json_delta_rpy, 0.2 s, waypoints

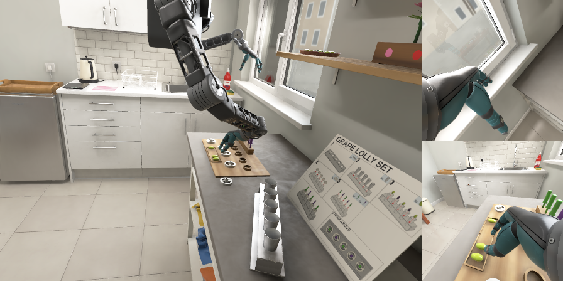R 243 -51 57, -54 -19 -82, -33 95 0, 16, tips 15 25 125, 15 68 125, 7 44 74, -10 40 66. L 323 499 383, 0 0 -100, -100 0 0, 96, tips 15 12 123, 21 -106 124, 4 -106 125, -13 -107 122. Base. Camera 334 -1195 553, -12 92 -37, 98 16 8

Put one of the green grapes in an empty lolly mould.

{"right": {"position": {"x": -2.4, "y": -3.8, "z": -4.5}, "rotation": {"roll": 0.1, "pitch": -0.5, "yaw": -0.4}, "grip": 0.10, "thumb": {"thumb_x": 0.0, "thumb_y": 5.0, "thumb_z": 0.0}, "index": {"index_x": 0.0, "index_y": -4.0, "index_z": 0.0}, "middle": {"middle_x": 0.0, "middle_y": 0.0, "middle_z": 0.1}, "ring": {"ring_x": 0.0, "ring_y": 0.0, "ring_z": 0.1}}, "left": {"position": {"x": 0.2, "y": -0.3, "z": 0.3}}, "base": {"forward": -0.2, "left": 0.3, "turn_left": 0.0}}
